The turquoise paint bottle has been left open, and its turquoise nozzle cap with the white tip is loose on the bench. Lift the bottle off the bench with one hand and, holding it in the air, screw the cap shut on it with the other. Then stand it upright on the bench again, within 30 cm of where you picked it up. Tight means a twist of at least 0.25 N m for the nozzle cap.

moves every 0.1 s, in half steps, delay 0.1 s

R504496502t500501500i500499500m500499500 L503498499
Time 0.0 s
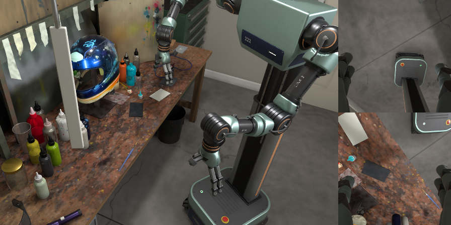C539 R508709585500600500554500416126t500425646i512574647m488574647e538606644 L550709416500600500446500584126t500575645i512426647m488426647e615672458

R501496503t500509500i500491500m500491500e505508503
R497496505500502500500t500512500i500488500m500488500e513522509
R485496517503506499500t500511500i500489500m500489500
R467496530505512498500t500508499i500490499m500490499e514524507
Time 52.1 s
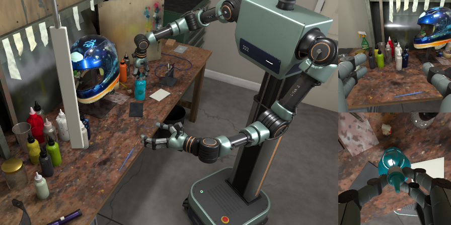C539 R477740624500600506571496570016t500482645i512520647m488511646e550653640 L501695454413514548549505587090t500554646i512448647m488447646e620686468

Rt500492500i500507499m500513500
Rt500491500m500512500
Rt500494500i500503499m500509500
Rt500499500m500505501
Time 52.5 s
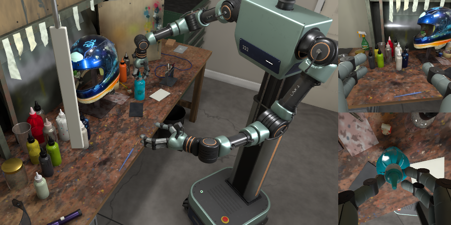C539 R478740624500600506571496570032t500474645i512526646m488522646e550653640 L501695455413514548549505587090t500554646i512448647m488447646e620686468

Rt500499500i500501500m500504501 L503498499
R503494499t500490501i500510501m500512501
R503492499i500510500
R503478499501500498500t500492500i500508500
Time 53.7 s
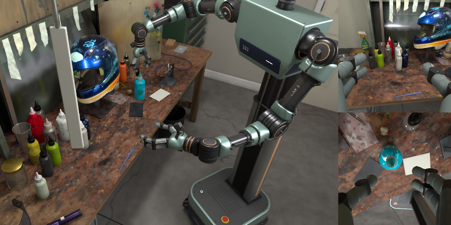C539 R477721624505599509571490570055t500463645i512536647m488535647e544633646 L501695454413514548549505587090t500554646i512448647m488447646e620686468

hold
hold
R504496500
hold
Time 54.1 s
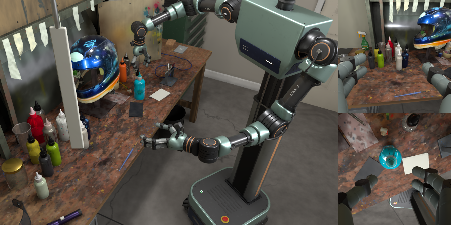C539 R477720624506599509571490570055t500463645i512536647m488535647e544633646 L501695455413514548549505587090t500554646i512448647m488447646e620686468

hold
hold
hold
hold
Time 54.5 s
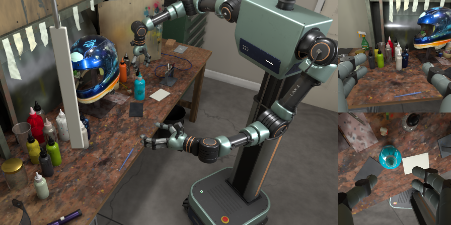C539 R477720624506599509571490570055t500463645i512536647m488535647e544632646 L501695454413514548549505587090t500554646i512448647m488447646e620686468

hold
hold
hold
hold
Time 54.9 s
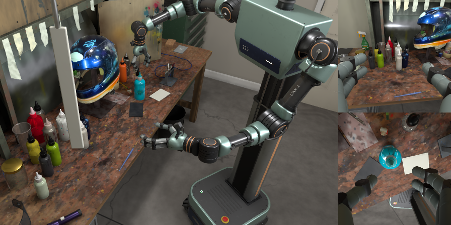C539 R477720624506599509571490570055t500463645i512536647m488535647e544632646 L501695454413514548549505587090t500554646i512448647m488447646e620686468

done
